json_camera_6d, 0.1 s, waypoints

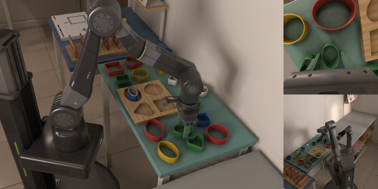R 163 133 1187, -4 77 64, -18 -63 75, 63. Base. Camera 877, 4 -77 -64
{"arm": {"position": [0.163, 0.133, 1.187], "rotation": [-0.982, 0.085, -0.168, -0.183, -0.632, 0.753], "gripper": 0.063}, "base": [0.000, 0.000, 0.000]}

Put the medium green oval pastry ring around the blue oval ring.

{"arm": {"position": [0.163, 0.133, 1.187], "rotation": [-0.982, 0.086, -0.167, -0.184, -0.632, 0.753], "gripper": 0.045}, "base": [0.000, 0.001, 0.000]}
